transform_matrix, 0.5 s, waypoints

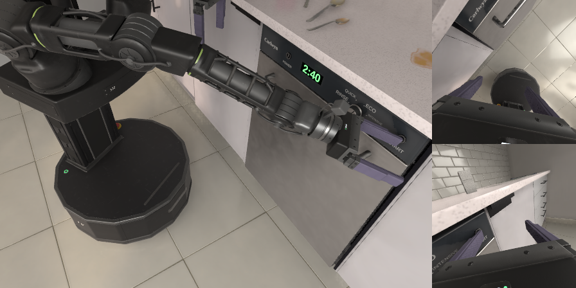R 911 10 822, 96 14 -24, 15 -99 0, 109. L 331 215 865, 0 0 -100, 0 -100 0, 110. Camera 776 -554 1340, -32 59 -74, 87 49 1
right matrix: 0.240 0.145 0.960 0.911 0.034 -0.989 0.141 0.010 0.970 -0.001 -0.242 0.822; gripper: 0.109
left matrix: 1.000 0.000 -0.001 0.331 0.000 -1.000 0.000 0.215 -0.001 0.000 -1.000 0.865; gripper: 0.110

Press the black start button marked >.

right matrix: 0.239 0.144 0.960 0.914 0.034 -0.990 0.140 0.015 0.970 -0.001 -0.242 0.823; gripper: 0.110
left matrix: 1.000 0.001 -0.001 0.331 0.001 -1.000 0.000 0.214 -0.001 0.000 -1.000 0.865
